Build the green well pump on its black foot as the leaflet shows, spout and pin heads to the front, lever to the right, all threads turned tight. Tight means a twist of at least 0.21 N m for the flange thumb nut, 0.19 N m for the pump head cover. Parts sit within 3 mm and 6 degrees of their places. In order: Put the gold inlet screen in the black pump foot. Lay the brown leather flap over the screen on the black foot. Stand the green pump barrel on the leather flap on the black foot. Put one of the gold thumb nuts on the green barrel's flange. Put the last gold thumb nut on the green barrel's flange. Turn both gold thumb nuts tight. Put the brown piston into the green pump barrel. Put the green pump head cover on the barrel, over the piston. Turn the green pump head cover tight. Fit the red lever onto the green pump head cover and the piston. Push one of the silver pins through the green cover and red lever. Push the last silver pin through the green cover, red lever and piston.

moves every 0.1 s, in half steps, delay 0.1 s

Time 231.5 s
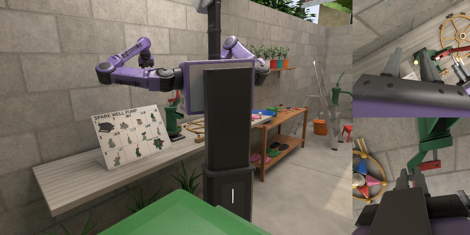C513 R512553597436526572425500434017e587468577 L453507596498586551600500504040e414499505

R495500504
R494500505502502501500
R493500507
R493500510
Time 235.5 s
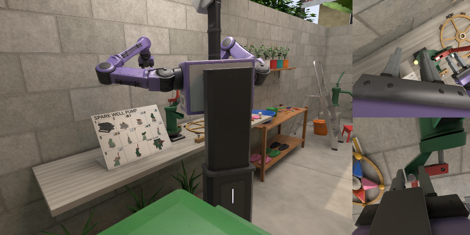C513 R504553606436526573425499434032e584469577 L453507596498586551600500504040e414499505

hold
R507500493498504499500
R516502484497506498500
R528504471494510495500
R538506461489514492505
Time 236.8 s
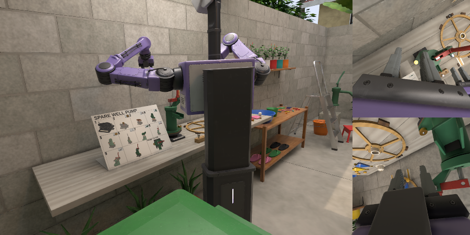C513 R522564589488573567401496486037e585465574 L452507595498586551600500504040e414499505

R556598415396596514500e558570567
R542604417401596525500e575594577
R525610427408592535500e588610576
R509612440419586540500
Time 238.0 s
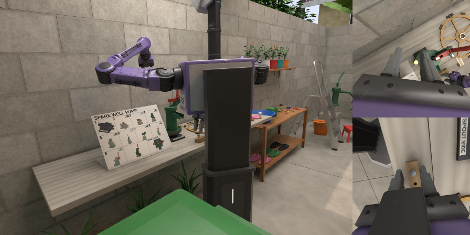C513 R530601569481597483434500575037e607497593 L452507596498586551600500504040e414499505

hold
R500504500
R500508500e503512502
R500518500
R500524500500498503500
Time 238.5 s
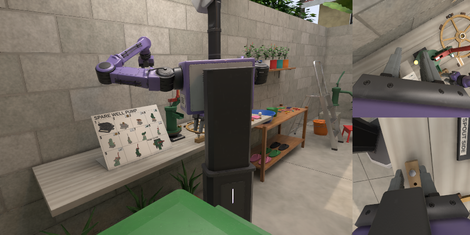C513 R530601569481597483434500575037e607499593 L453507596498586551600500504040e414499505

R500530500
R500532500
R500528500
R500522500
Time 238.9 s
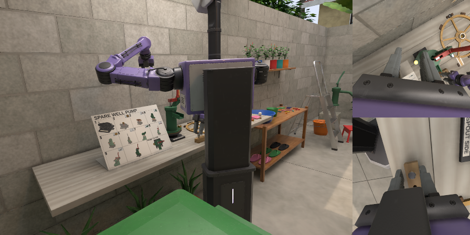C513 R530606569480596483434499575037e606502594 L453507596498586551600500504040e414499505

R500512500
hold
hold
hold
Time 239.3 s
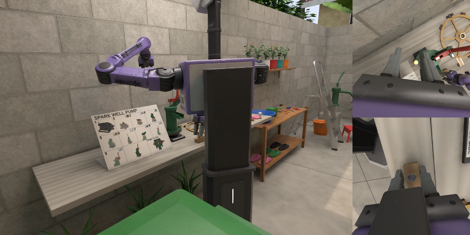C513 R530608569480596483433499575037e605503594 L453507596498586551600500504040e414499505

R500500500500500500464
hold
hold
hold
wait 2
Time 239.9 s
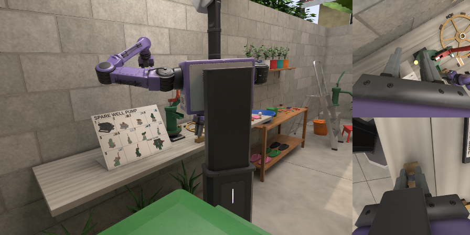C513 R530608569480596483433499575017e605503594 L453507596498586551600500504040e414499505

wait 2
R500494500
R500486500
R500474500
R500460500
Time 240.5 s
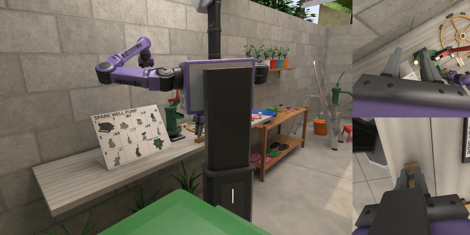C513 R530606569480596483434499575017e606502594 L453507596498586551600500504040e414499505

R500442500e521466495
R500426500501498498500e525460493
R502410504504490498500e521450488
R503398507509476494500e516440484
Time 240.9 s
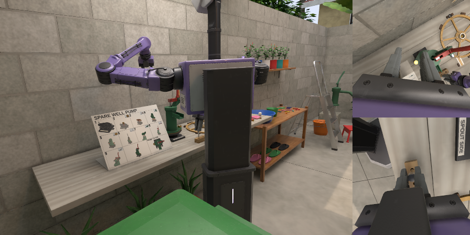C513 R530598569480597484433499574017e608498593 L453507596498586551600500504040e414499505

R506388516518452488500e504432481
R506384522526430482500e489428477
R507382532536406474500e474426474
R505386538544392470500e461424469
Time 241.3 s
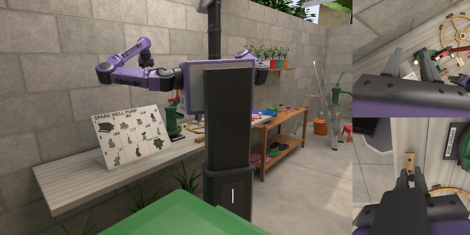C513 R531578572492599492413497549017e609485589 L453507596498586551600500504040e414499505

R499390539555382465500e450424464
R492396541560382464500e448426460
R480406538569386466500e443432456
R467414535577392472500e447438454
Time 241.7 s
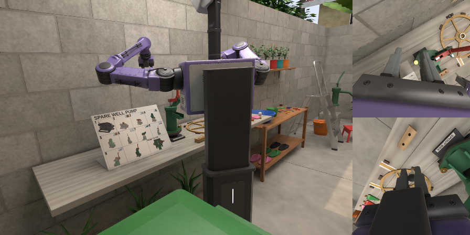C513 R530562578506597522401509488017e601473584 L453507596498586551600500504040e414499505

R449430533588402484500e447448457
R434444526595410502500e449460461
R416462521593424528500e447480471
R403478511586434552500e442502485
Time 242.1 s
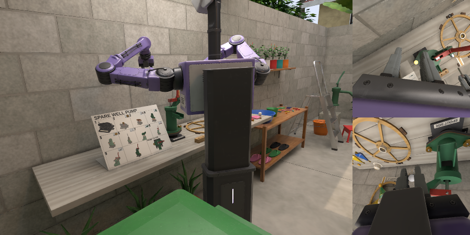C513 R521552584487574566418529450017e593466577 L453507596498586551600500504040e414499505

R393496504565448574500e438530504
R393510502544458583500e436560520
R404518503523468578500
R422520505509476566500
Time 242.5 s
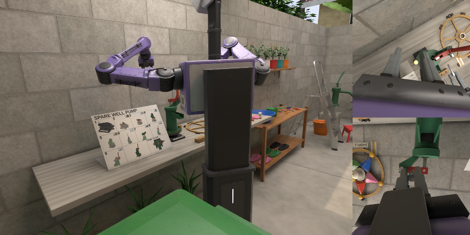C513 R505552585447538575423515438017e583472579 L453507596498586551600500504040e414499505

R445514507500486544500
R466510510
hold
R494504505499498504500
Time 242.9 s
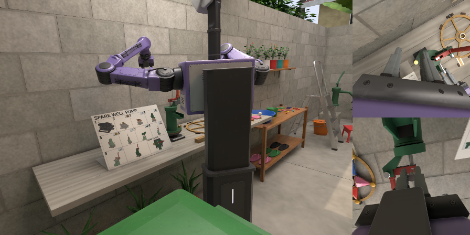C513 R497554586436527572426501433017e580478581 L453507596498586551600500504040e414499505

hold
hold
hold
hold
R502498501500502500500
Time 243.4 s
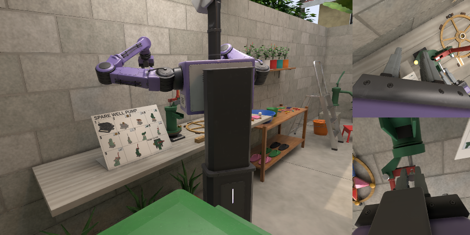C513 R497554586435526571426501433017e580479581 L453507596498586551600500504040e414499505

R500498503500504500500
R498496506
R495498506500504500500
R493498510
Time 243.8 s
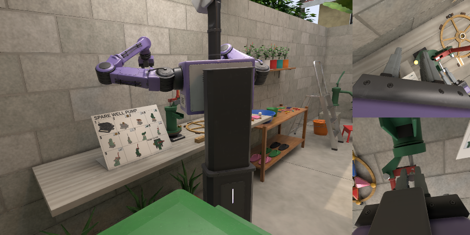C513 R497553587436526573425501434017e580479581 L453507596498586551600500504040e414499505

R491500509
R490500510
R492500511
R492498511
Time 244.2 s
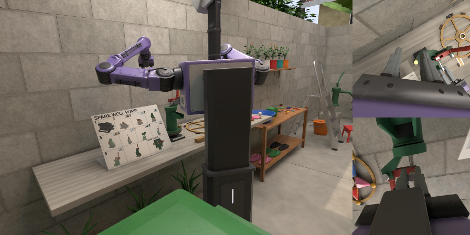C513 R495553589437526573424501435017e579479581 L453507596498586551600500504040e414499505

R492498511
R492500511
R492500511
R492500511
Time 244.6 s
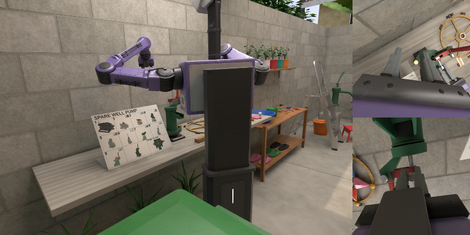C513 R494553590437526573425501434017e579478581 L453507596498586551600500504040e414499505

R492500511
R492500511
R492500511
R492500511
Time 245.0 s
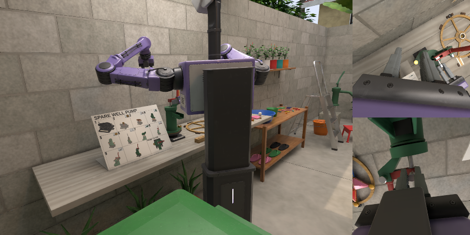C513 R493553592437526573425501434017e578479580 L453507596498586551600500504040e414499505

R492500511
R492500511
R492500511
R492500511
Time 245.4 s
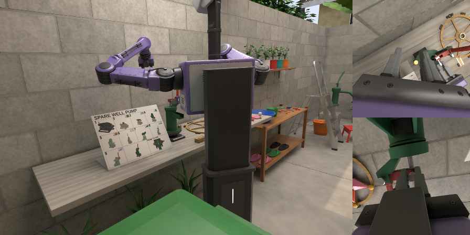C513 R491553594437526573425501434017e578479580 L453507596498586551600500504040e414499505

R492500511
R492500511
R492500511
R492500511
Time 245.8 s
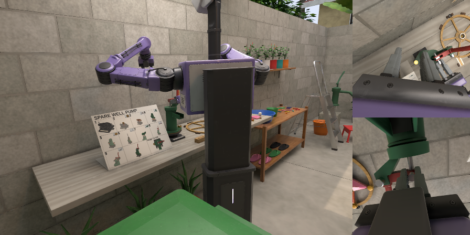C513 R490553596437526573425501434017e578479580 L453507596498586551600500504040e414499505

R493500510
hold
hold
R500500500
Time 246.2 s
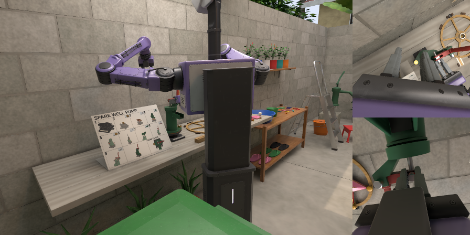C513 R489553597437526573424501434017e577479580 L453507596498586551600500504040e414499505

R504500498e504506505
R506500495
hold
hold
R499500502
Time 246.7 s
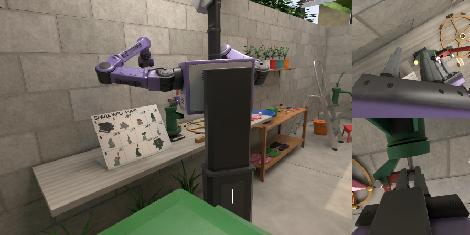C513 R489553596437526573424501434017e578479581 L453507596498586551600500504040e414499505

hold
R496500505
hold
hold
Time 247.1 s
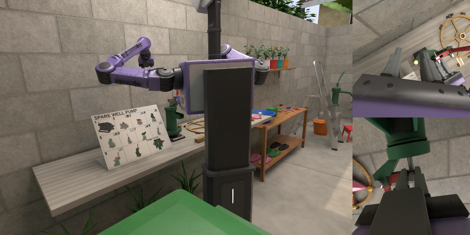C513 R489553596437526573424501435017e578479581 L453507596498586551600500504040e414499505

hold
R500500500499500502515
hold
hold
hold
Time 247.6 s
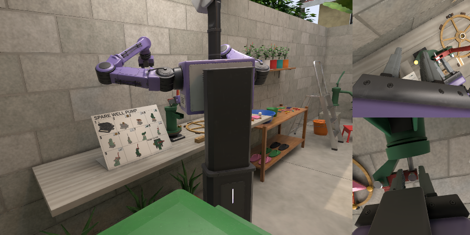C513 R489553596437526573424500435032e578479581 L453507596498586551600500504040e414499505

hold
hold
R507500493
R514500483
R528500468
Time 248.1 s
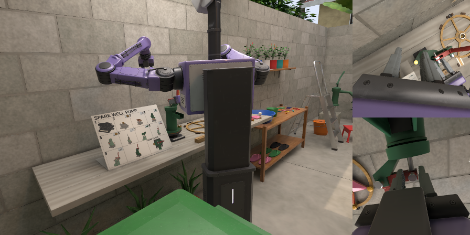C513 R490554596437526573424500434032e578479581 L453507596498586551600500504040e414499505

R541500453
R551498443
R554498438e509504504
R546500447
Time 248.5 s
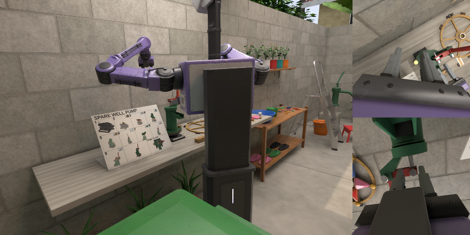C513 R497553588437526573425500434032e579478581 L453507596498586551600500504040e414499505

R535500459
R522500476
R511500488
hold
